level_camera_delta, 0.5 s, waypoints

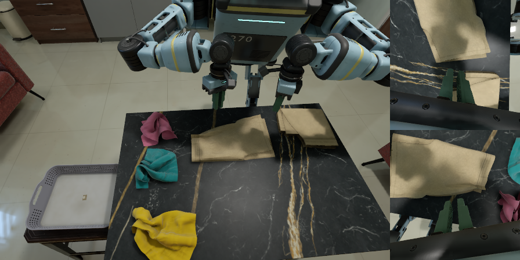R 91 558 515, 3 98 -20, -87 -7 -49, 12. L 299 544 495, -3 99 -15, 36 15 92, 9. Base. Camera 1471, 1 81 58, 100 -1 0

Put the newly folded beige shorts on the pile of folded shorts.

R513514509493516496515 L490516453517532500518 B500500500
